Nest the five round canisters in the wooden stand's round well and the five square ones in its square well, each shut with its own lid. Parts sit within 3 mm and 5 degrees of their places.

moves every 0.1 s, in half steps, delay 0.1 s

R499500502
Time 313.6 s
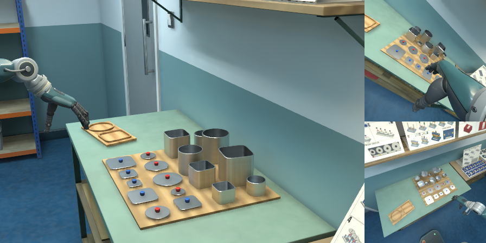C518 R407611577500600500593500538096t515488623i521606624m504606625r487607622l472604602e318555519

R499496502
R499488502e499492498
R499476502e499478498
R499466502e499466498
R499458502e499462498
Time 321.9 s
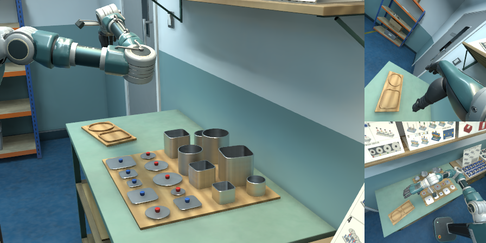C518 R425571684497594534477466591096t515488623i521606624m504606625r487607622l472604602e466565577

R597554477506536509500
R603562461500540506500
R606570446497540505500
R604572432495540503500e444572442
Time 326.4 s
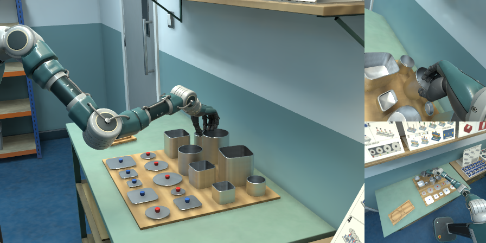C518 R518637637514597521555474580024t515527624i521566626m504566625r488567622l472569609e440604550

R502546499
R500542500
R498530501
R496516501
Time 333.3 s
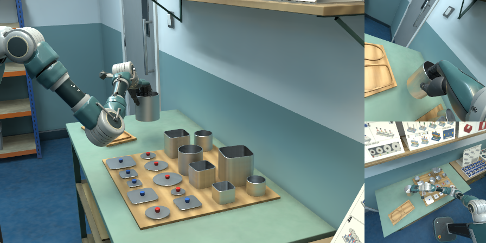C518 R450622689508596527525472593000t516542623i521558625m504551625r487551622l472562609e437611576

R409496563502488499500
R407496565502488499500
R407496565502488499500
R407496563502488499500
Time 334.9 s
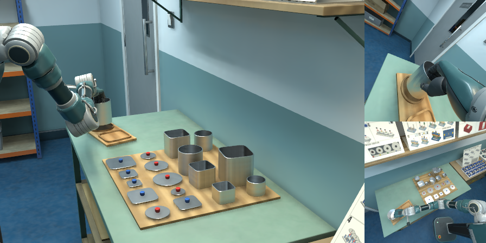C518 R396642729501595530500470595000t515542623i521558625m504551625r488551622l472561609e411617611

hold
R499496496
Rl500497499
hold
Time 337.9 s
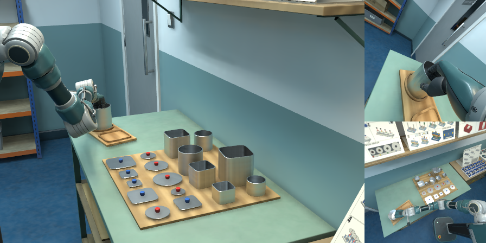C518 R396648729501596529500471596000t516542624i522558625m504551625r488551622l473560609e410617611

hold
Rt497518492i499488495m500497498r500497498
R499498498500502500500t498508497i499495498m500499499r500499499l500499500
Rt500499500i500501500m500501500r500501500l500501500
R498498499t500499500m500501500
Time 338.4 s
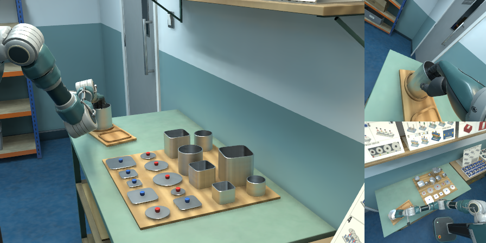C518 R396648729501596529501471596000t516541624i521558625m504551625r487551621l473560609e410617611

Rt500498500i501502500m500502500r500502500l500502500
Rt499498500i500502500m500502500r500502500l500503500
Rt499495500i500504500m500505500r500504500l500503500
Rt499488500i500511500m500511500r500513500l499509500
Ri500511500m500511500l499507500
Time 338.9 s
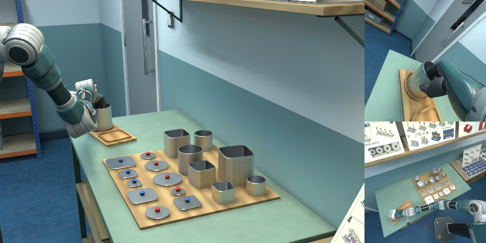C518 R396647729501596529501471596005t516538624i521561625m504554625r488554622l473563609e409617611

Ri500506500m500509500l500504500
Ri499499500r500504500
Ri499496500
Ri500496500
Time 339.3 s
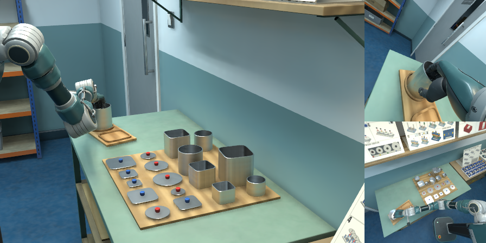C518 R396648729501596529501471596026t515527624i521570625m504566625r488566622l473569609e409617611

hold
hold
R498480499
R498456499
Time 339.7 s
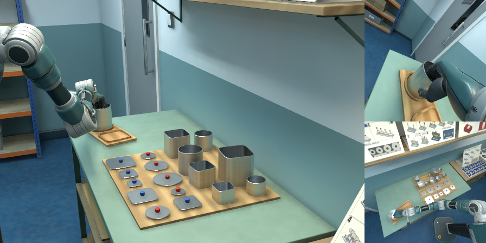C518 R396647729501596529501471596024t515527624i521566625m504566625r487567622l473569609e409617611

R499434498
R503428495499500498500
R516440481499502498500
R532458463500506500500
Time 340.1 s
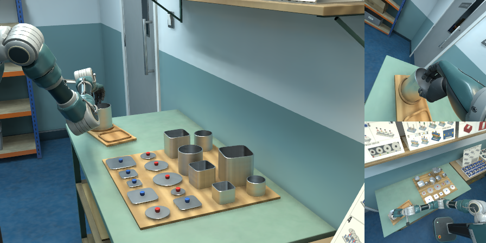C518 R397634729502596529501471596024t515527624i521566625m504567625r487567622l473569609e411616613

R553476443500510500500
R568486429498512501500
R576494420498514501500
R576498420500516500500
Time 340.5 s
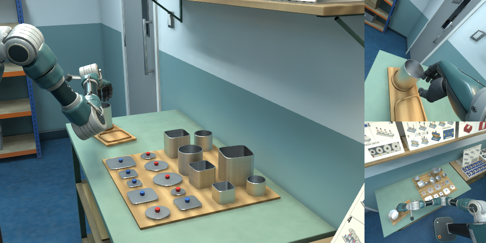C518 R409629716504596528509472595024t515527624i521566625m504567625r487567622l473569609e419617604

R575502421500516500500
R575500421500518500500
R576500420498518501500
R576500420498520499500
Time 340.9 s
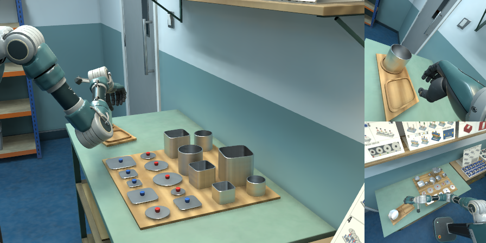C518 R426629699507596528521471593024t515527624i521566625m504567625r487567622l473569609e426617587

R576500420499520498500
R576500420500520500500
R576500420498522501500
R575502421498522501500
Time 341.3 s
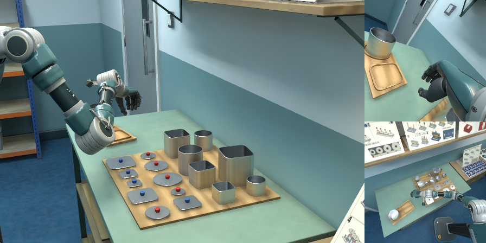C518 R443629682510596526534472590024t515527624i521566625m504567625r487567622l473569609e430616570

R575502421500522500500
R576500420499522498500
R576498420498522499500
R575500421498524501500
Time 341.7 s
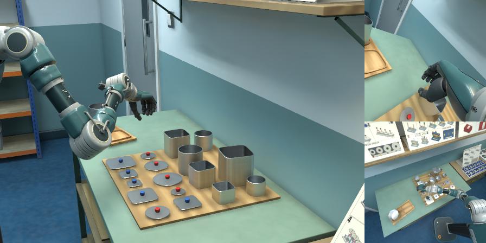C518 R460630665515596524548472583024t515527624i521566625m504567625r487567622l473569609e430614556

R575502421500524500500
R575502421500522500500
R576500420498522501500
R576500420498522499500
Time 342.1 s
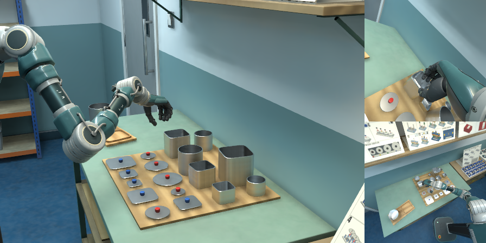C518 R477630648518596521562473574024t515527624i521566625m504567625r487567622l473569609e427612545

R575500421499522498500
R575500421500522500500
R575500423500520500500
R575502423498520499500
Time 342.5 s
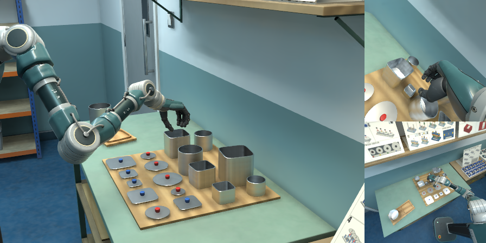C518 R494630631520596518573473563024t515527624i521566625m504567625r487567622l473569609e426609538

R575502423498518499500
R575500423500518500500e511478479
R577500422500516500500
R575500423500516500500
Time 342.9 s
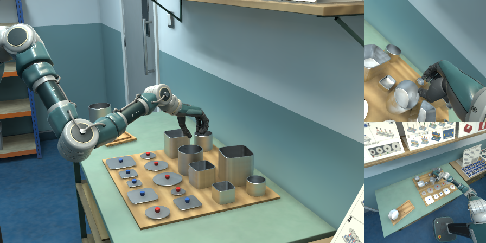C518 R511630614522596514581473553024t515527624i521566625m504567625r487567622l473569609e426605533

R572504426499514498500
R567508431499512498500
R551514448499510498500
R531516467
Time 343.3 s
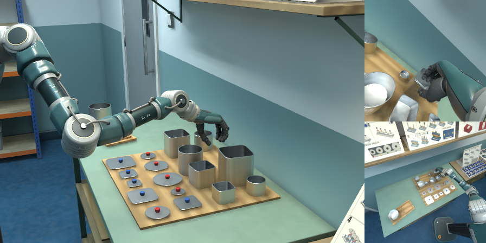C518 R527632598524596512585473545024t515527624i521566625m504567625r487567622l473569609e429601530

R511512487
R501504498
hold
R497500503500502500500
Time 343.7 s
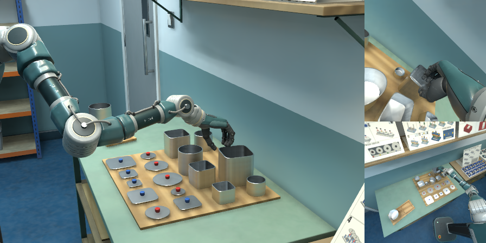C518 R530634595525596512586473544024t515527624i521566625m504567625r487567622l473569609e430601530

hold
hold
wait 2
R497498503
R497498505
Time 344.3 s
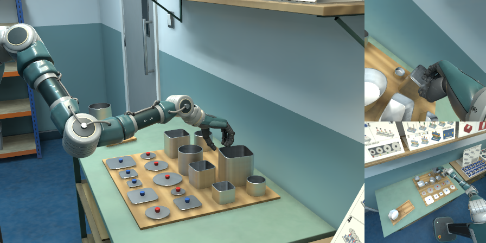C518 R530634595525596512586473543024t515527624i521566625m504567625r487567622l473569609e430601530

hold
hold
hold
R499508504
R502518506
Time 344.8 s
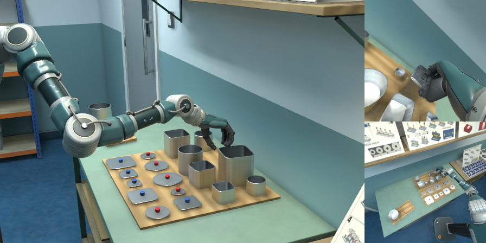C518 R530634596525596512586473543024t515527624i521566625m504567625r487567622l473569609e430601530

R504528507500502500500
R504536507
R502542506
R499540502
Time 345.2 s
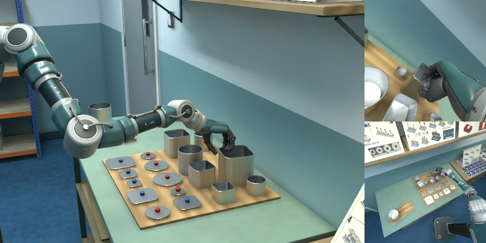C518 R531640597524596511587473542024t515527624i521566625m504567625r487567622l473569609e430603533

R498532501
R498522501
R498512501
hold
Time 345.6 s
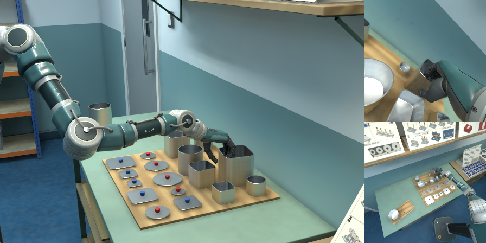C518 R531647597524596511587473542024t515527624i521566625m504567625r487567622l473569609e429605535

hold
hold
Rt500503500i500497500m500495500r500495500l500496500
hold
Ri500497500m500495500r500495500l500495500
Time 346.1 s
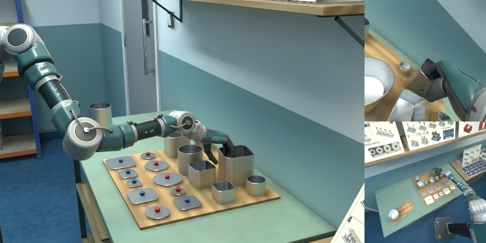C518 R531648597525596512587473542021t515528624i521565625m504564625r487565622l473567609e429605535

Rt500503500i500497500m500495500r500495500l500496500
Ri500497500m500495500r500495500l500496500
Rt500503500i500496500m500495500r500495500l500496500
Rt500503500i500496500m500495500r500495500l500496500
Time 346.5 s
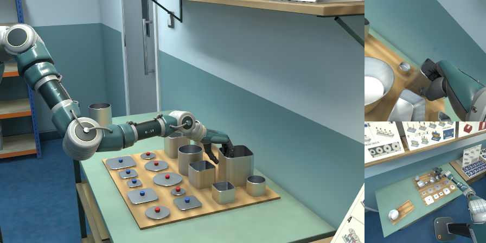C518 R531648597525596512587473542013t516531624i521561625m504558625r487558622l473562609e429605535

Ri500496500m500495500r500495500l500496500
Rt499503500i500496500m500495500r500495500l500496500
Rt499503501i500496501m500496500r500496500l500496500
Rt500503500i500496500m500500499l500496500
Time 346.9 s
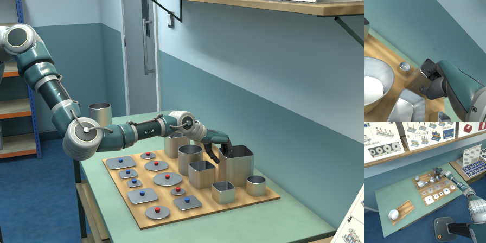C518 R531648597525596512587473542005t515535624i521557625m504553626r487553622l473557609e429605535

Rt500504500i500501499l500496500
Rt500506500i500502499l500498500
hold
Rt500501499i499500500l500499500
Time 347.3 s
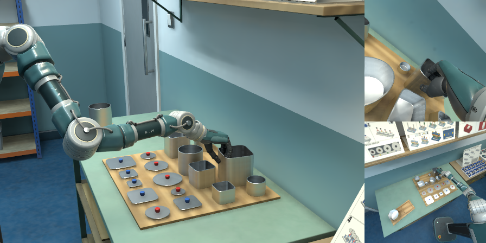C518 R531648597524596512587473542001t515539625i521557625m504553625r487551622l473553609e429605535

Rt501510495i499494498m500497499
Rt502521490i499488496m500494497
Rt503527487i499485494m501492496
Rt503525488
Rr500499499
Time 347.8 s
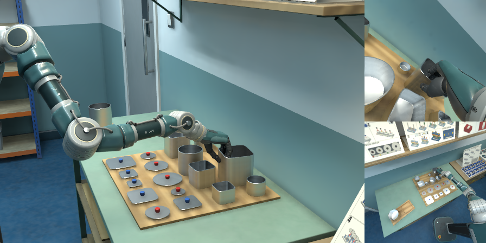C518 R531648597524596511587473542000t516542623i521556625m504553625r487551622l473552609e429605535

hold
Rt502523489r501495498
R498494501r501496498
R498484501
R496476501
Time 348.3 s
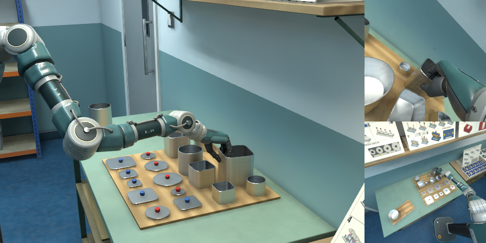C518 R531647597524596511587473542000t516542623i520556625m505553625r488550621l473552609e429605535

R496474501
R498480501
R498486501500500500500
R498492501
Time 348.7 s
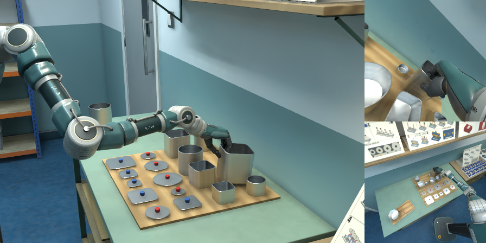C518 R531643597524596512587473542000t516542623i520556625m505553624r488550621l473552609e429604534

hold
hold
hold
R496482501
R496464501
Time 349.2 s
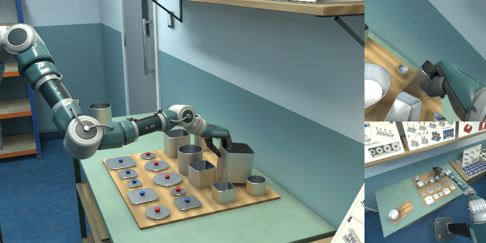C518 R531643597524596512587474542000t516542623i520556625m505553624r488550621l473552609e430604534

R498442501499498498500t501522489i500484493m500492496r500498499
R497426503
R490414509499496498500
R478416518501496498500
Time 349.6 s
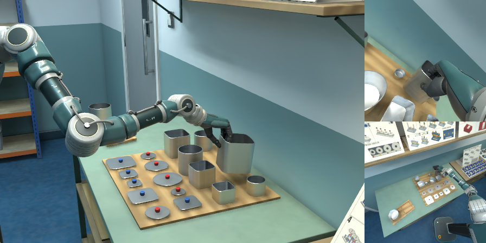C518 R531632597524596511586473543000t516542623i521556625m504552625r488550621l473552609e431601532

R456438538501496498500e507490494
R436466556499496498500
R421486570499494498500
R416494575501494498500t500522490
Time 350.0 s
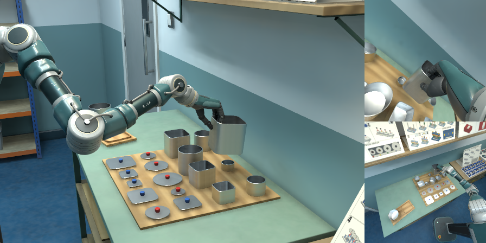C518 R522619604525596513585472545000t516542623i521556625m504552625r487550621l473552609e432599530

R414498576501494498500
R412500576499492498500
R412500576499492498500
R414498576501492498500
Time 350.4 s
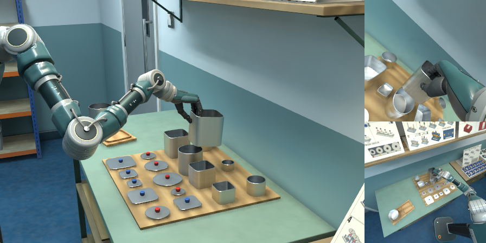C518 R504619621525596514582471549000t516542623i521556625m504552625r487550621l473552609e429605534

R414498576501492498500e501518535
R414500576501492498500e502518539
R414500574501492498500e501520545
R412498574501492498500e502520549
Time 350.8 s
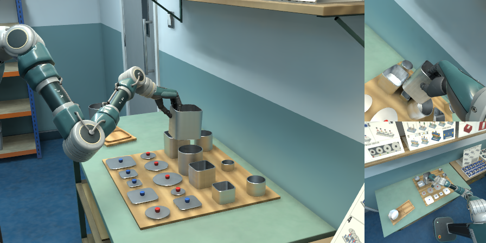C518 R486619637526595516579469553000t516542623i521556625m504552625r487550621l473552609e428610542

R412498574501492498500
R414498576501492498500
R414498574499492498500t499521490l500499500
R412498574501492498500
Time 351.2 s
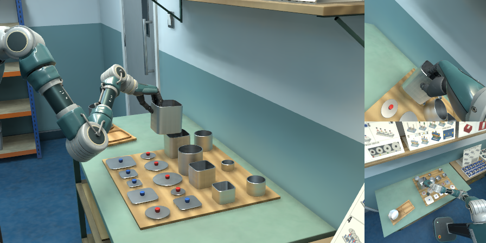C518 R468620653527595518575468557000t516542623i521556625m504552625r487550621l473552609e428615554

R412498574501492498500
R414498574501492498500e488516573
R413498572501492498500e484512574
R413498572501492498500
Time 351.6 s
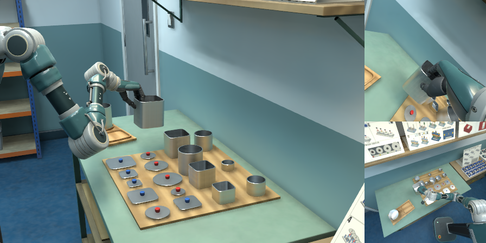C518 R450620670527594520571466561000t516542623i521556625m504552625r487550621l472552609e425619570

R411496573501492498500
R411498573501492498500
R413498572502492499500
R415498572502492499500
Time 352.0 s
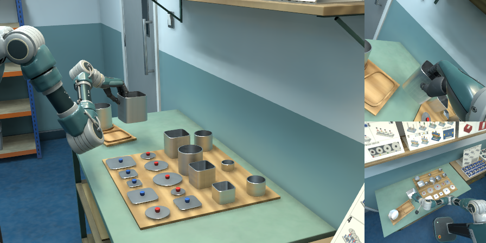C518 R431620686527594522568465565000t516542623i521556625m504552625r487550621l472552609e418622587

R417502569501494498500
R423514561501494498500t499520491l501499499e460496554
R443540544501494498500e473500523
R467566525e484508496
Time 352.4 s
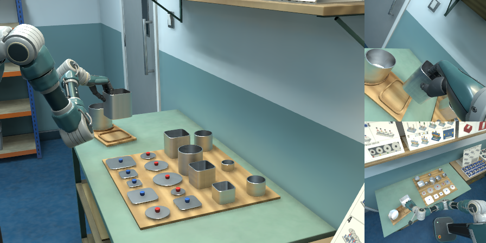C518 R414622701527594523564465568000t516542623i521556625m504552625r487550621l472552609e408622602

R484580508502496499500
R494578500
R497560497502498499500
R497538497501498498500
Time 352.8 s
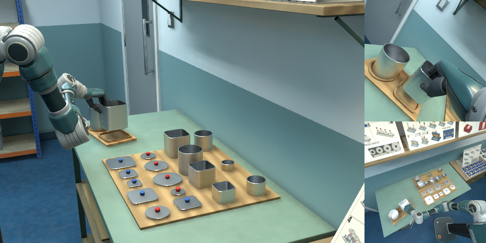C518 R410638705526593524562464570000t516542623i521556625m504552624r487550621l473552608e405624599

R498516499
R499504498
hold
hold
